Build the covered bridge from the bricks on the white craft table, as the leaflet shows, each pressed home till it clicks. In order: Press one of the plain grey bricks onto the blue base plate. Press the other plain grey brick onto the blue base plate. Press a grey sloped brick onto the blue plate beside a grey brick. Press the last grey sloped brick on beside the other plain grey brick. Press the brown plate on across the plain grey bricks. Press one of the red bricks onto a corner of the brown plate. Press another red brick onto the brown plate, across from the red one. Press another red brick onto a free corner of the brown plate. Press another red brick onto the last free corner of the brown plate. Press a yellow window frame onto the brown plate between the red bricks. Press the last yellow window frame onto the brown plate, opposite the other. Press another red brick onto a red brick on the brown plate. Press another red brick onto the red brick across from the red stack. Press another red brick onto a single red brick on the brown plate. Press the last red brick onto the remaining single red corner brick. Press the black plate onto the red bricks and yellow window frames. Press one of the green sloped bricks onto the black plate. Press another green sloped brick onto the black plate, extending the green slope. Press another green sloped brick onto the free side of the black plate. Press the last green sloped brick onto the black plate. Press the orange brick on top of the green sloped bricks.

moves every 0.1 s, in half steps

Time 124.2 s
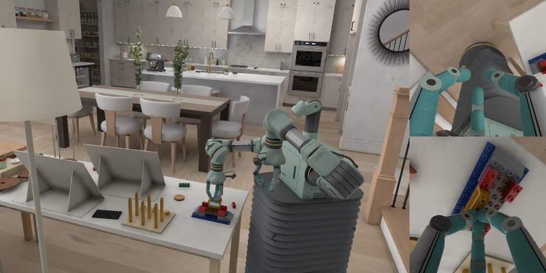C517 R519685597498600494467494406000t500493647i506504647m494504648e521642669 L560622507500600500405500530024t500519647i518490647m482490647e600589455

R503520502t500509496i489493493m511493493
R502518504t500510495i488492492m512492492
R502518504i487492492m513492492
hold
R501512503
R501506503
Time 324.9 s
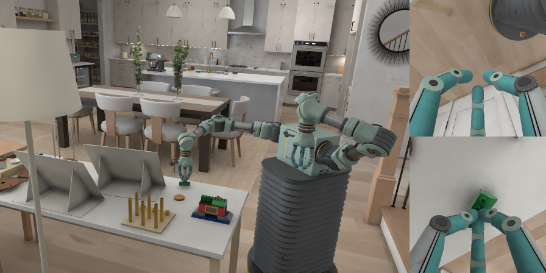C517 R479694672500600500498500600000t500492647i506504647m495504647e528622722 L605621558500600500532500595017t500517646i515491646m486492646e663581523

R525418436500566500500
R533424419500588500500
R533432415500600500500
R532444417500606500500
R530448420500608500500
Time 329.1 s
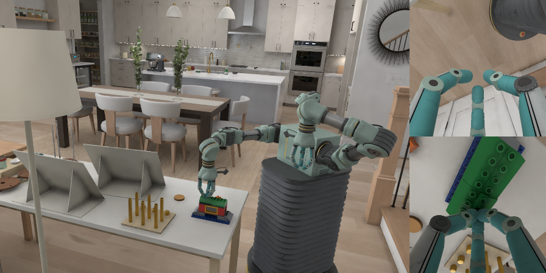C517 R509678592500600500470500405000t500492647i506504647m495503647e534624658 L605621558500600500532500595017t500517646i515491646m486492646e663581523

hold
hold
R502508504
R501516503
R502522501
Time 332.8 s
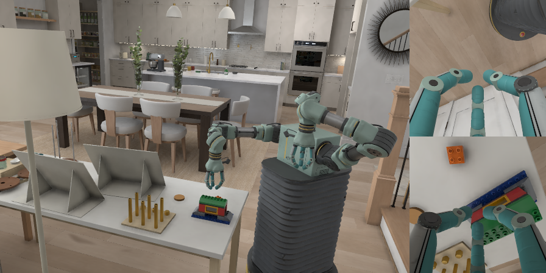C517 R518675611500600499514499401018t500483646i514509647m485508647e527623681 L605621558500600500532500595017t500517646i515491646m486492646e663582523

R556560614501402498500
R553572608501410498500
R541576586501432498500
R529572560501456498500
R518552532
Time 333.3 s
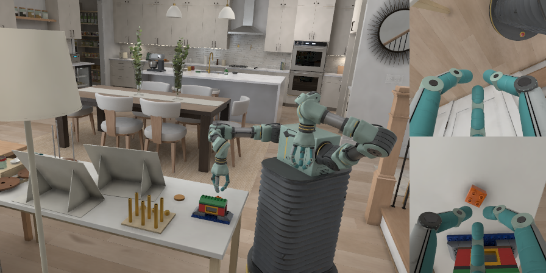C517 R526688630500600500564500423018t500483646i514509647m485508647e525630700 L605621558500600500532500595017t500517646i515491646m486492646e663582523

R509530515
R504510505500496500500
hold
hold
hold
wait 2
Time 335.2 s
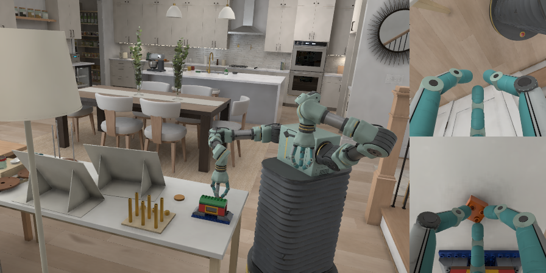C517 R527699631500600500567500426020t500481647i515509646m485509646e525636701 L605621558500600500532500595017t500517646i515491646m486492646e663582523

hold
R502502501t500504498
Rt500505498i495497498
Rm505498498
Rt500505498i493496497m506497497
R501498503t500506498i492496497m507496497
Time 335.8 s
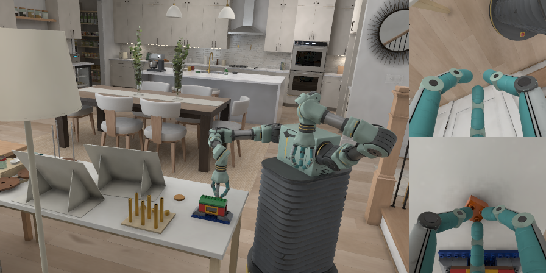C517 R527699631500600500567500426015t500484645i513508645m487507645e525636701 L606621558500600500532500595017t500517646i515491646m486492646e663582523

R500478500t500506497i491495496m509496496
R499450494502496501500t500507497i490495495m510495495
R493414472502486501500t500508496i490494494m511494494
R489386446500474500500
R484372420500460500500
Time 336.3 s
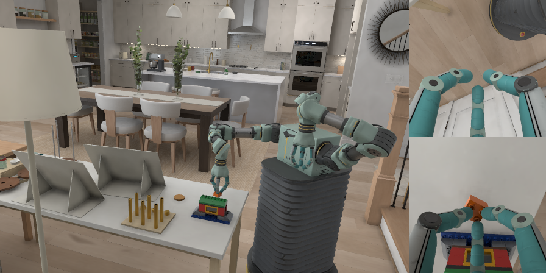C517 R526687626500600500573500432014t500484645i513507645m487507645e525629698 L605621558500600500532500595017t500517646i515491646m486492646e663582523

R479372400500450500500
R476386382500444500500
R474408371500444500500
R473442368500450500500
R476474379499460502500
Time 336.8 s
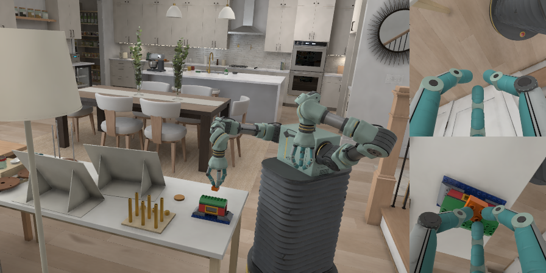C517 R521669603500600501592500461014t500484645i513507645m487507645e529613675 L605621558500600500532500595017t500517646i515491646m486492646e663582523

R480504410499474502500
R488522443499484502500
R493524472
R496518491
hold
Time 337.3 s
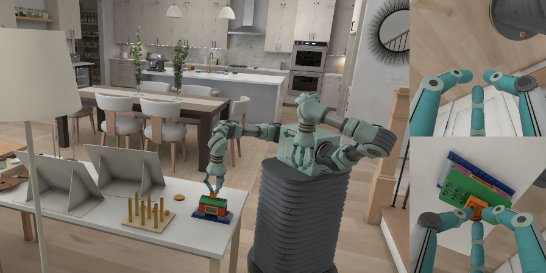C517 R519672593500600501595500470014t500484645i513507645m487507645e534614662 L605621558500600500532500595017t500517646i515491646m486492646e663581523

hold
hold
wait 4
R501498506
hold
hold
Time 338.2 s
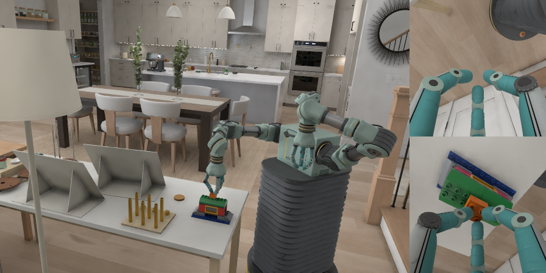C517 R518673593500600501595501470014t500484645i513507645m487507645e534615662 L605621558500600500532500595017t500517646i515491646m486492646e663581523

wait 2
R505500503498502499500
R506504501
R506506501497504498500
R504506500
hold
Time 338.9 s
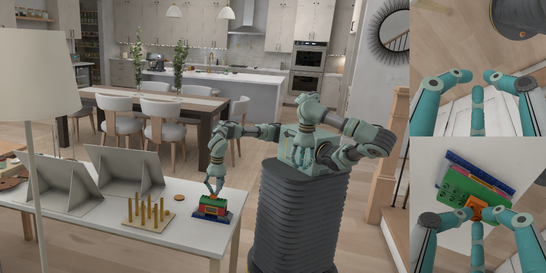C517 R519674593500600500595499468014t500484645i513507645m487507645e533616662 L605621558500600500532500595017t500517646i515491646m486492646e663582523

hold
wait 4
R500496504
hold
R500498504
R501500503
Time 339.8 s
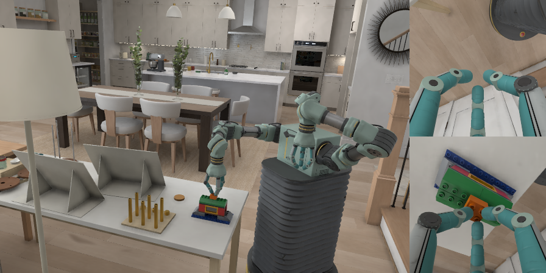C517 R519674593501600499595499468014t500484645i513507645m487507645e533616663 L605622558500600500532500595017t500517646i515491646m486492646e663582523

R501506503
R501514503499500497500
R501518503
R501524503499500494500
R501526503500500493500
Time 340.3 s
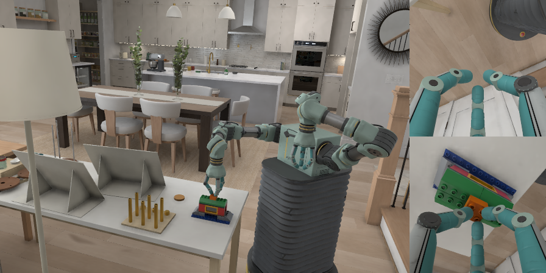C517 R519675593502600499595498468014t500484645i513507645m487507645e533617663 L606621558500600500532500595017t500517646i515491646m486492646e663582523

R501524503
R501524503499498494500
hold
R501518503500498500500
R502512504503500502500
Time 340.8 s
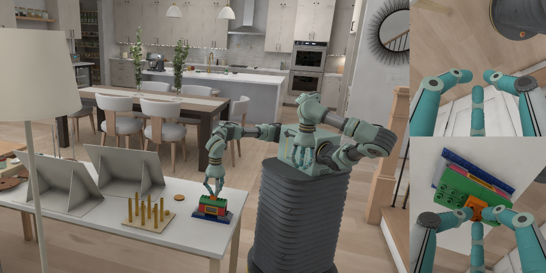C517 R519675593504600498595496468015t500484645i513507645m487507645e533618663 L606621558500600500532500595017t500517646i515491646m486492646e663582523

R503506502504500505500
R503500502503500507500
hold
hold
hold
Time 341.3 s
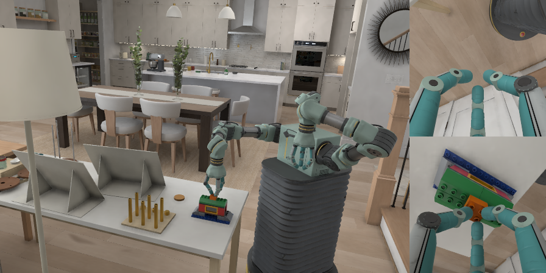C517 R519675593501600499595499468015t500483645i513507645m487507645e533617663 L605622558500600500532500595017t500517646i515491646m486492646e663582523

hold
R501498503t500508497i490495496m509496496
Rt500503499i496498499m504499499
R501496503t500499500i502502501m498502501
R502494504t500497501i504503502m496503502
R504476509502500501500t500496501m495504502
R507456519i503502501m496502501
R513432543t500499500m499501500
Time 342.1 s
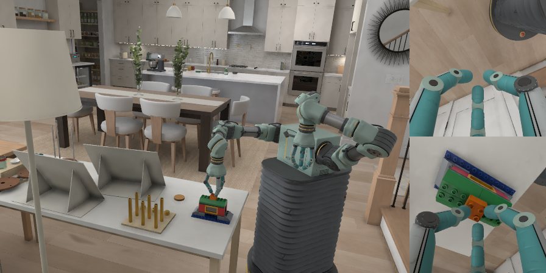C517 R519673594501600500595499468023t500480646i517510647m483510647e533615663 L605622558500600500532500595017t500517646i515491646m486492646e663581523

R523418570502500501500
R529408598
R534406613
R536406621
R540408623
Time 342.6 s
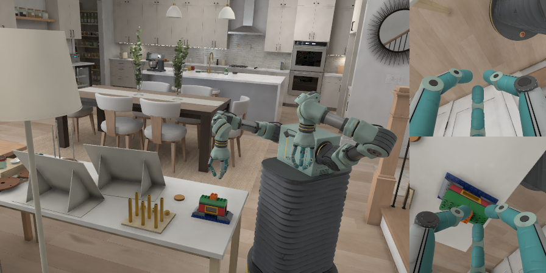C517 R524656610500600500595500468024t500480646i517510647m483510647e530604680 L605621558500600500532500595017t500517646i515491646m486492646e663581523

R540408623
R539412620
R533422610
R530436593
R520458564
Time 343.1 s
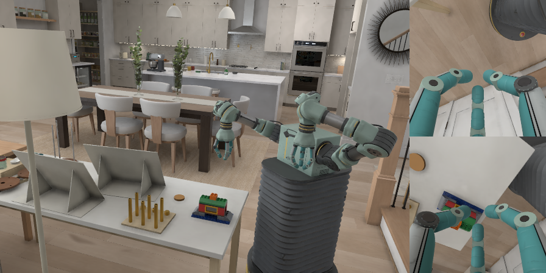C517 R531640632500600500595500468024t500480646i517510647m483510646e531594701 L606621558500600500532500595017t500517646i515491646m486492646e663582523

hold
R505490515
hold
hold
hold
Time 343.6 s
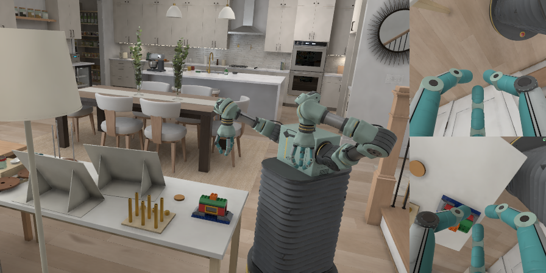C517 R532638636500600501595500468024t500480646i517510647m483510646e532593705 L605622558500600500532500595017t500517646i515491646m486492646e663582523

hold
hold
hold
hold
hold
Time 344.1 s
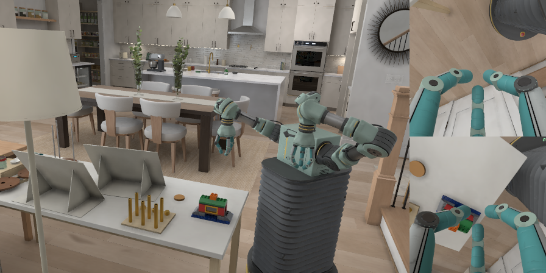C517 R532638636500600501595500468024t500480646i517510647m483510646e532593705 L605621558500600500532500595017t500517646i515491646m486492646e663582523

hold
hold
hold
hold
hold
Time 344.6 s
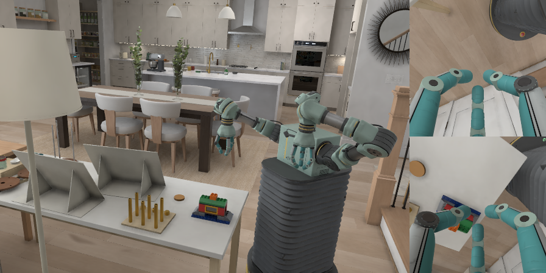C517 R532638636500600501595500468024t500480646i517510647m483510646e532593705 L605621558500600500532500595017t500517646i515491646m486492646e663582523

done
